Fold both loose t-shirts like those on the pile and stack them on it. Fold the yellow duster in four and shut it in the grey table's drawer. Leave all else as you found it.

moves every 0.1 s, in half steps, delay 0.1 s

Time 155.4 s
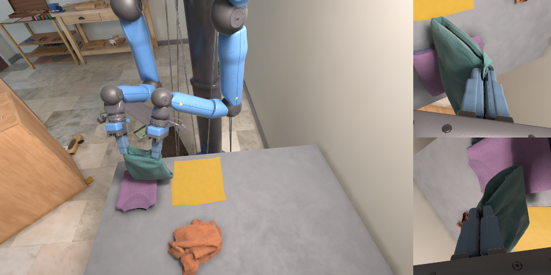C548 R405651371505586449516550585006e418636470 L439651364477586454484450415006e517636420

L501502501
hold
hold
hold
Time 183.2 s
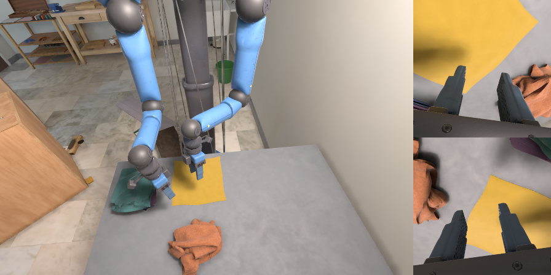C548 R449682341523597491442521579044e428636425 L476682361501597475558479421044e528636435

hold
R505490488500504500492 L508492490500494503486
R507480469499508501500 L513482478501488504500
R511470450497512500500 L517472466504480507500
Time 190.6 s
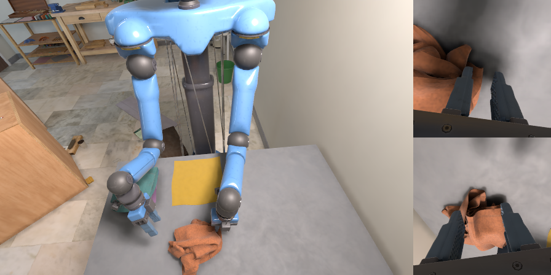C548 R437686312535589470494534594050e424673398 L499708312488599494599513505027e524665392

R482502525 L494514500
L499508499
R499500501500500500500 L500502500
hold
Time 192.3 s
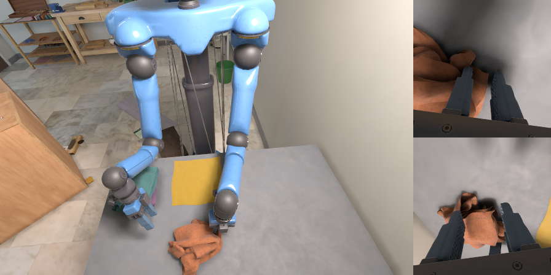C548 R435686314536588470494534594050e423674400 L498710313488599494599512505027e523665393

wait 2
L500506500
L500506500500500500496
hold
L497506500500500500491
L494506500
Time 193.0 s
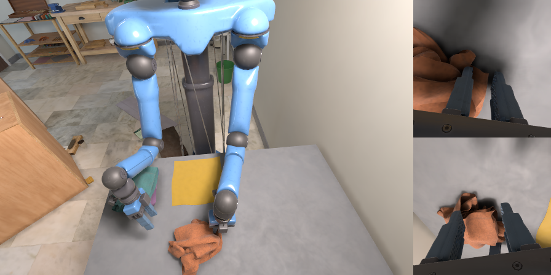C548 R435686314536588470494534594050e423674400 L498710312489599494599512505027e523665393

L493506501500500503486
L492506500
L492506500500500500495
L489506499
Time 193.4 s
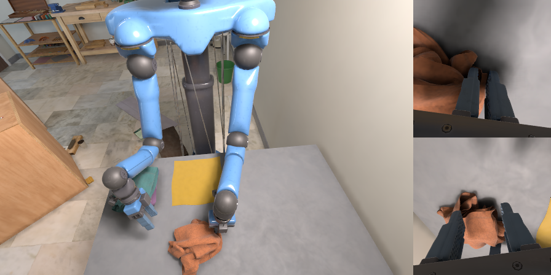C548 R436686314536588470494534594050e423674400 L497710313489599494599511506007e523665392

L489506499500500503497
L492506500
L496506501
L496506501
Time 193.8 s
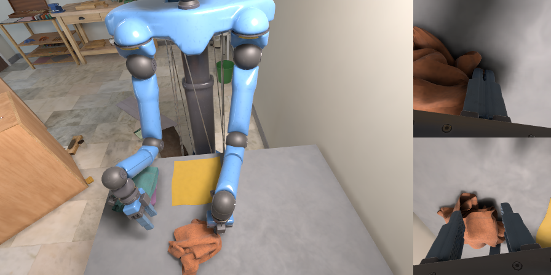C548 R435686314536588470494534594050e423674400 L496710312488599494599513506002e522665392

L496506501
R500500500 L496506501
hold
hold
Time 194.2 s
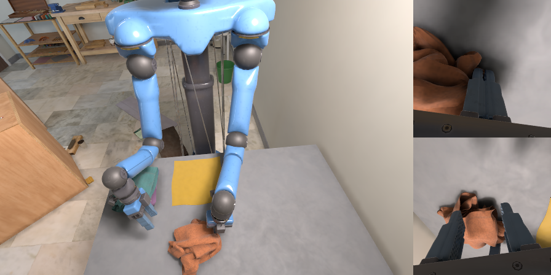C548 R436686314536588470494534594050e423674400 L496710312488599494599513506002e522665392

hold
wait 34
R500496500 L499504501
R500488500e500488500 L499496501e499488501
R499478499e500476500 L499484501e499476501
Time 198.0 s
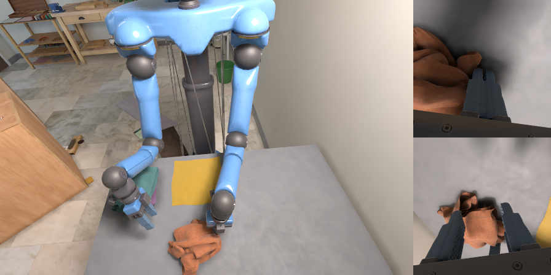C548 R435685314536588470494534594050e423673400 L495710312488599494599513506002e522664392

R500468500e500466500 L500470500e499466501
R501460501e500462500 L500458500e500462500
R501450501e499458496 L500450500e499458499
R500450500e499458496 L500448500e499458499
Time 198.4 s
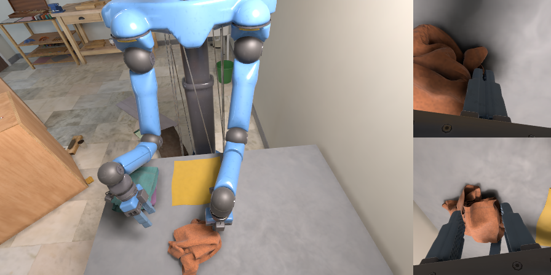C548 R436676314536588470494534594050e423665400 L495701312488599494599513506002e522656392

R500456500e499458499 L500454500e500460500
R500460500e500460500 L500460500e500460500
R500460500e500460500 L500462500e500460500
R499462501e500460500 L500462500e500460500
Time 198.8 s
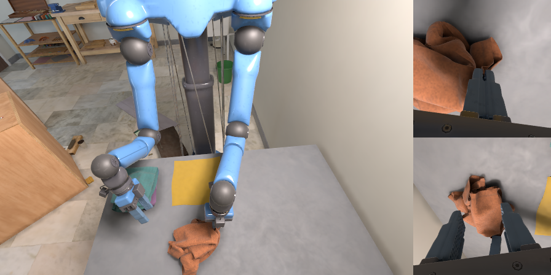C548 R436667314536588470494534594050e423656399 L495692312488599494599513506002e522647392

R499460501e500460500 L501460501e500460500
R500458500e500460500 L501458501e500460500
R500458500e500460500 L500458500e500460500
R501462501e501460501 L500462500e500460500
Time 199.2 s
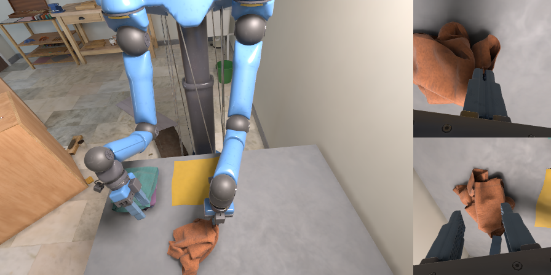C548 R435657314536588470494534594050e423647399 L495682312487599494599513506002e522638392

R501462501e500460500 L500460500e499460501
R500458500e500460500 L500458500e500460500
R500458500e499460499 L500458500e500460500
R500460500e500460500 L500460500e500460500
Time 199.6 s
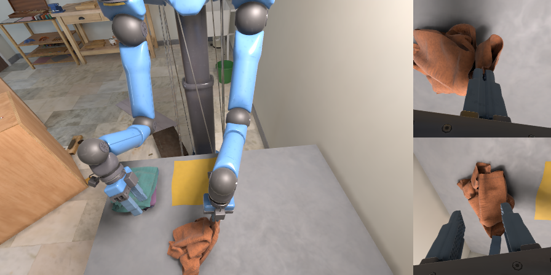C548 R435649314536588470494534594050e423638399 L495674312487599494599513506002e522629392

R500462500e500460500 L500460500e499460501
R500460500e500460500 L500460500e499460501
R501460501e500460500 L501460501e499460501
R501460501e500460500 L500460503e499460501
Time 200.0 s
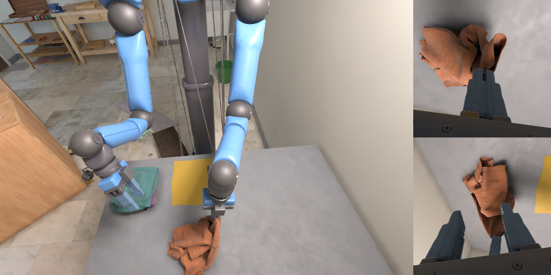C548 R436640314536588470494534594050e423629399 L495665312488599494599513506002e522620392

R499460501e500460500 L499460501e499460501
R499464501e500460503 L500464500e499460501
R500472500e500462506 L500472500e500460503
R500482500e501474504 L500482500e500474503
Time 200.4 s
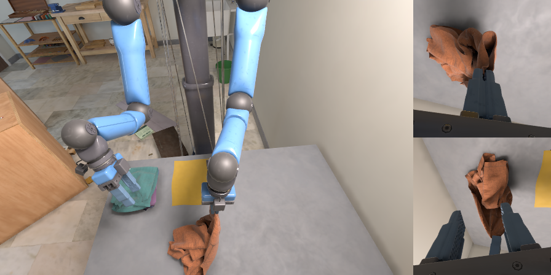C548 R435632314536588470494534594050e423620400 L495658312487599494599513506002e522611392

hold
hold
hold
hold
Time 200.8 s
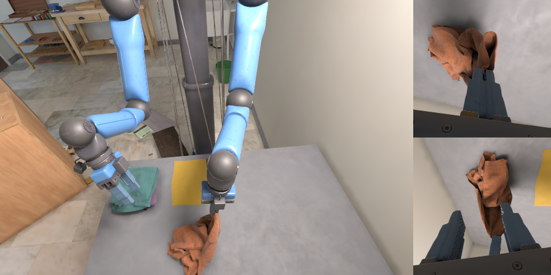C548 R435632314536588470494534594050e423619400 L495657312487599494599513506002e522610392

hold
hold
L501498501
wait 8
L499490499495504497500
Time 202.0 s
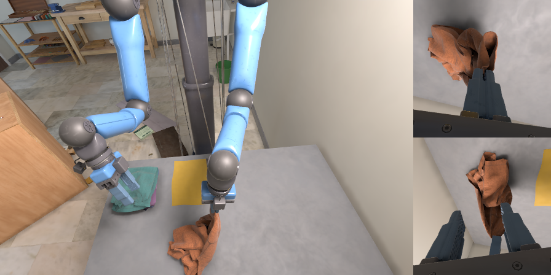C548 R435632314536588470494534594050e423619400 L495657312487599494599513506002e522610392

L499478499492510494500
L497466497488518492500
L497458494484522491500
L496454496482522489500
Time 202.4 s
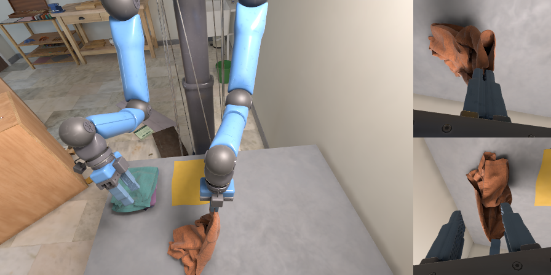C548 R435632314536588470494534594050e423619400 L495651312491599488600508495002e521611394

L497454497482522489500
L500454497482524489500
L500452494481524488500
L500450494481524488500
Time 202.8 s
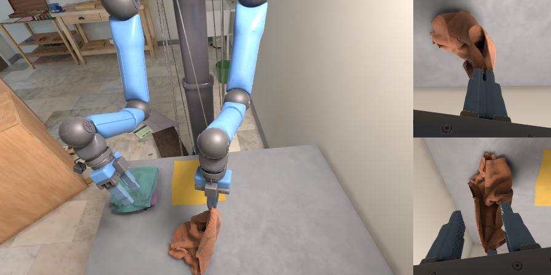C548 R435632314536588470494534594050e423619400 L495640310497596473597496475002e520613397

L499450496482522489500
L500450497482522489500
L500450497482522489500
L502450496481522488500
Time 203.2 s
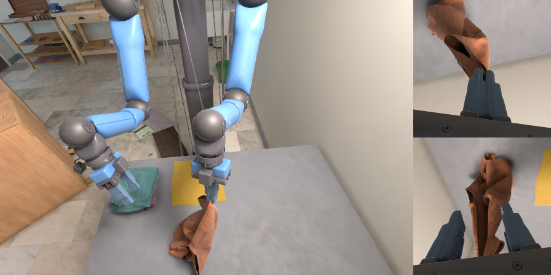C548 R435632314536588470494534594050e423619400 L495630310499593462591485462002e519613398

L502448496479522486500
L503448497479520486500
L504446499481518485500
L504446499481520485500
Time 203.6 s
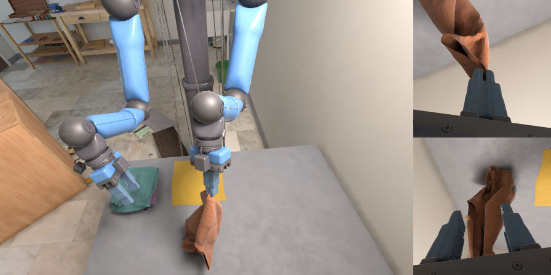C548 R435632314536588470494534594050e423619400 L495617309502585447580467450002e518614400

L506446497481520488500
L507446499481520488500
L508444500479520486500
L507444502479520486500
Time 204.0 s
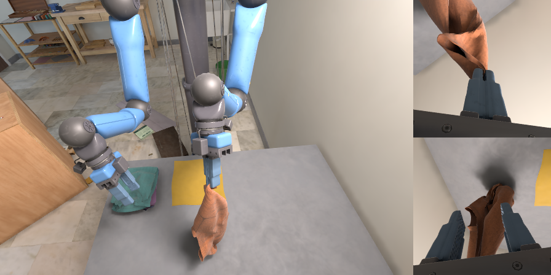C548 R435632314536588470494534594050e423619400 L496607309501577437569454445002e518615401

L506442500479520486500
L506442500479520486500
L507442502479518486500
L510442502480516483500
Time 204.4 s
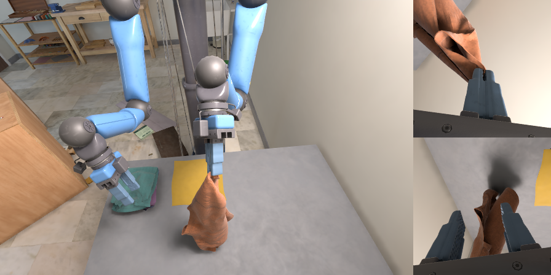C548 R435632314536588470494534594050e423619400 L498594309498567426555439443002e519615402

L510440502480514481500
L510438505481514479500
L510440508481512479500
L512440508480512478500
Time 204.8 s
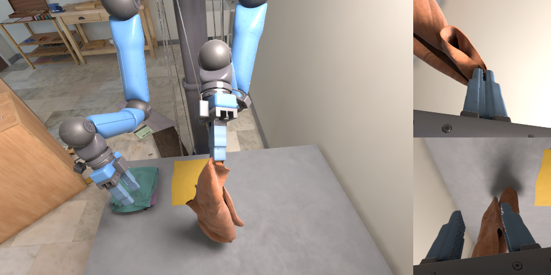C548 R435632314536588470494534594050e423619400 L500581310498556417538424448002e518614400

L511438509480512478500
L512436511480512478500
L512436511481512479500
L515436511481512479500
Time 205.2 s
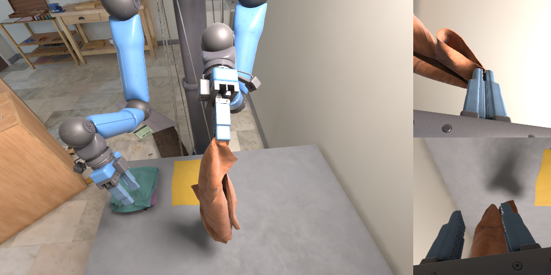C548 R435632314536588470494534594050e423619400 L503568312499543410520412458002e517613398

L514440512481510479500
L512450511484508482500
L508462509488506487500
L504480504
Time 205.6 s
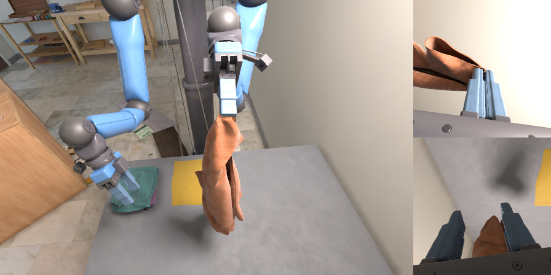C548 R435632314536588470494534594050e423619400 L505556314498532405504405468002e517611396

L501494501497502500500
hold
L500500500500500500500
hold
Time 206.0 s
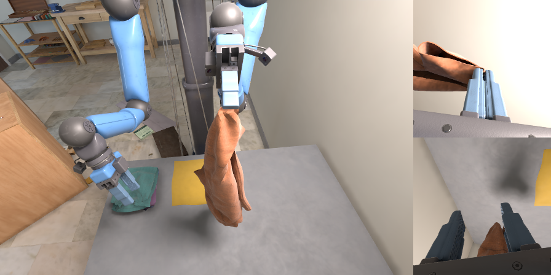C548 R435632314536588470494534594050e423619400 L506554314497530405502405470002e517611396

hold
hold
hold
hold
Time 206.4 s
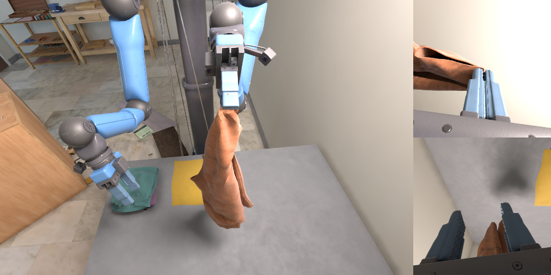C548 R435632314536588470494534594050e423619400 L506554314497530405502405469002e517611396

hold
hold
hold
hold
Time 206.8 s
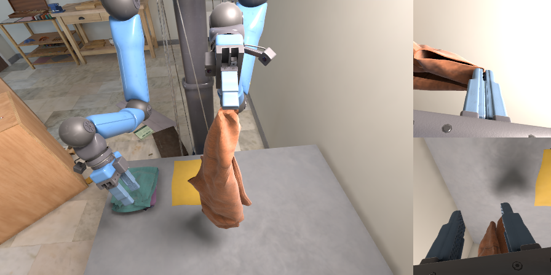C548 R435632314536588470494534594050e423619400 L506554314497530405502405469002e517611396

hold
hold
hold
hold
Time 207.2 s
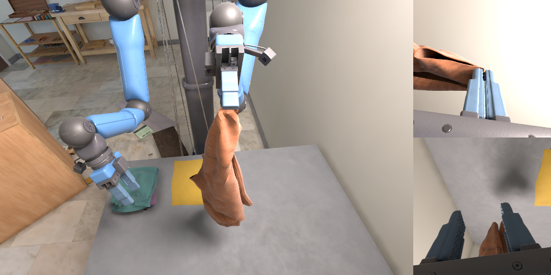C548 R435632314536588470494534594050e423619400 L506554314497530405502405469002e517611396

hold
hold
hold
hold
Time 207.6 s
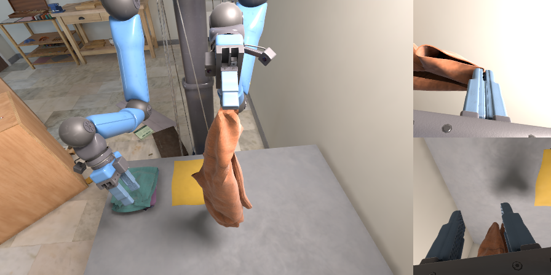C548 R435632314536588470494534594050e423619400 L506554314497530405502405469002e517611396

hold
hold
hold
hold
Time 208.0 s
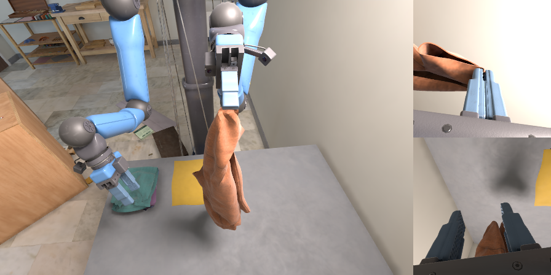C548 R435632314536588470494534594050e423619400 L506554314497530405502405469002e517611396

hold
hold
hold
hold
R506512500500502494490
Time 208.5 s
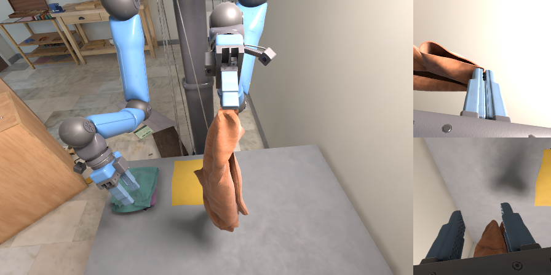C548 R435632314536588470494534594050e423619400 L506554314497530405502405469002e517611396

R513528502501504486500
R521542503501506477500
R525552501502508472500
R530554500502510469500
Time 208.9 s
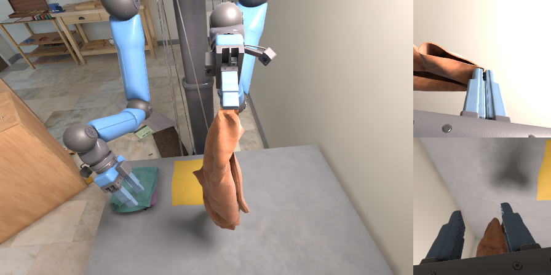C548 R439639314546584470502533594042e423621405 L506554314497530405502405469002e517611396

R533552500502510469500
R535548500502510469500
R537546499503510470500
R537542499503510470500
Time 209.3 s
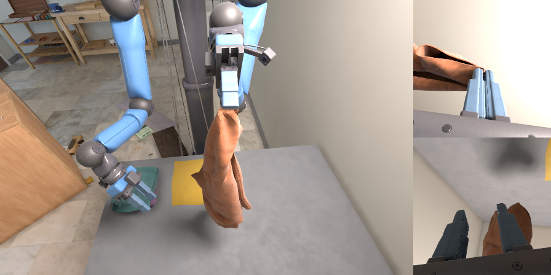C548 R446650314562572467517529594040e423623411 L506554314497530405502405469002e517611396

R538538501502510469500
R541534501502510469500
R543532499500510470500
R544530498500510470500
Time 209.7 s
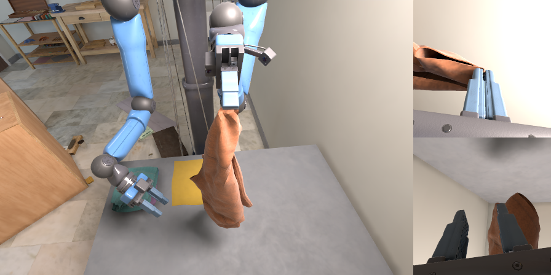C548 R455659313574556464529521593040e424624414 L506554314497530405502405469002e517611396

R547528498502510469500
R550526498503510470500
R552524499503508470500
R557520497502508469500
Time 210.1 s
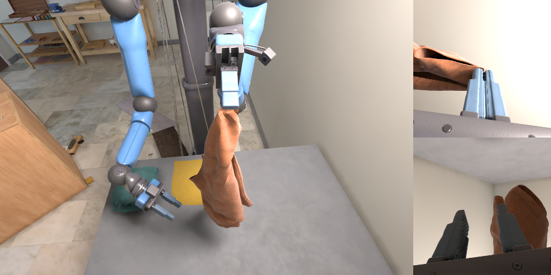C548 R467666313583537458541510591040e425624415 L506554314497530405502405469002e517611396

R557516497500510470500
R545512500501508477500
R531508499501506483500
R517502498
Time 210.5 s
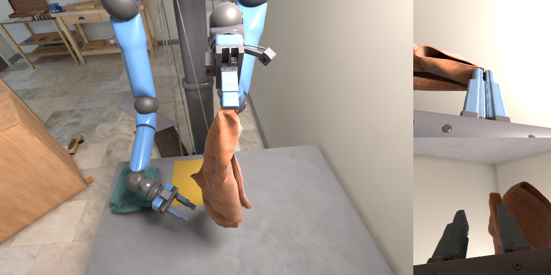C548 R477668313586523454547502588040e427623413 L506554314497531405502405469002e517611396

R506500500
R500500500500500500500
R499500501
hold
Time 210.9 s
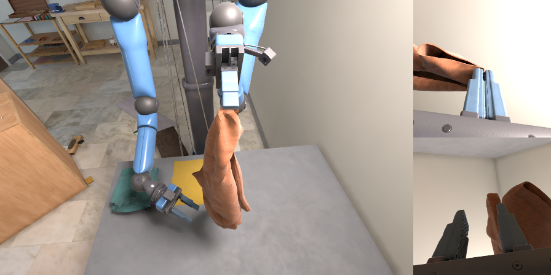C548 R478669312586521453548500588040e427623413 L506554314497530405502405469002e517611396

hold
R501498501
hold
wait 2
R504496496500494500503
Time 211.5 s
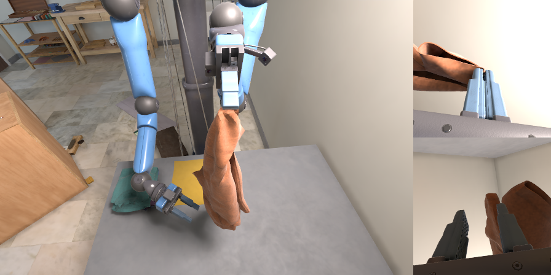C548 R478669313586521453548500588040e427623413 L506554314497530405502405469002e517611396

R510496491501486501500
R516496485503480506500
R522496483503476506500
R529496485503474506500
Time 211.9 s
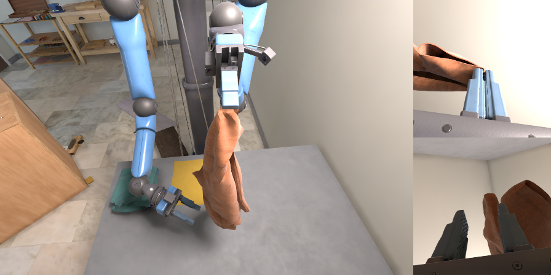C548 R481668310590523463538500593043e428620402 L506554314497530405502405469002e517611396

R533498486504472507500
R537500491504476507500
R541502492503480506500
R546506494501484504500
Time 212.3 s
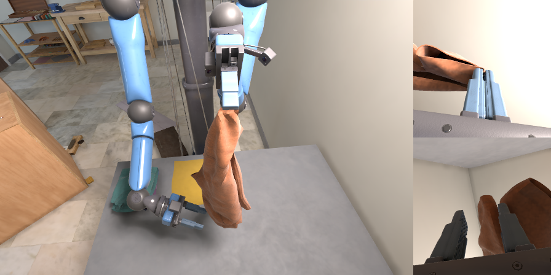C548 R489668308594528482519499598043e430613387 L506554314497531405502405469002e517611396

R548506494500486506500
R548508497
R546506494
R537506493500500500500
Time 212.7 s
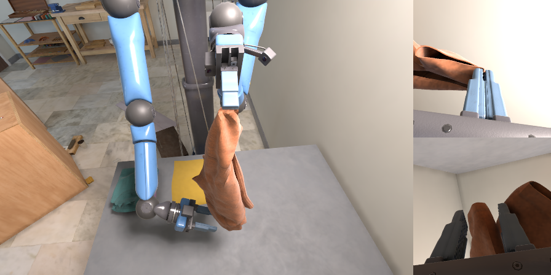C548 R501670306595531489511500599043e436605377 L506554314497530405502405469002e517611396

R526502496e520442442
R513502502e512460462
Re505486488
hold
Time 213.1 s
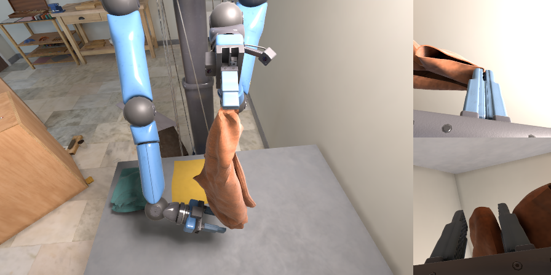C548 R504670306595530489511500599043e439597369 L506554314497530405502405469002e517611396

hold
R500500500500500500497
hold
hold
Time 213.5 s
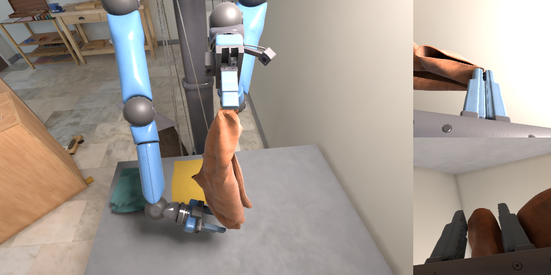C548 R504670306595531489512500599043e439597369 L506554314497530405502405469002e517611396

hold
hold
hold
hold
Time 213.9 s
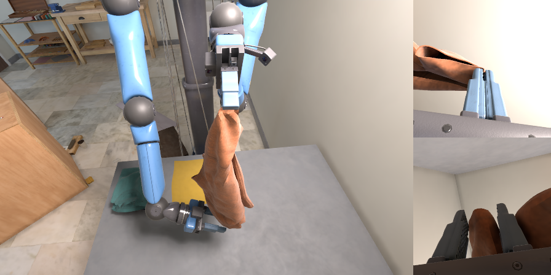C548 R504670306595531489512500599040e439597369 L506554314497530405502405469002e517611396

hold
R500498500500500500503
hold
hold
hold
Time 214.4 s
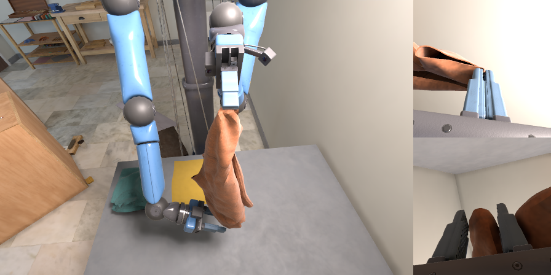C548 R504670306595531489512500599041e439597369 L506554314497530405502405469002e517611396

hold
R500500500500500500497
hold
hold
R501500501500498500496
